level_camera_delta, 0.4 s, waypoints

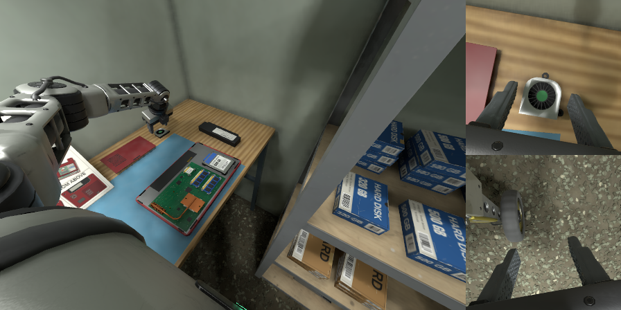R 212 850 -279, 12 99 10, 94 -8 -33, 60. L -332 457 600, -36 89 27, 60 0 80, 63. Base. Head 28 47. Camera 1348, 0 73 68, 100 0 0

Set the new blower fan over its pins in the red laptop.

R500500500500500500500 L500523501500499500501 B500500500 E497498
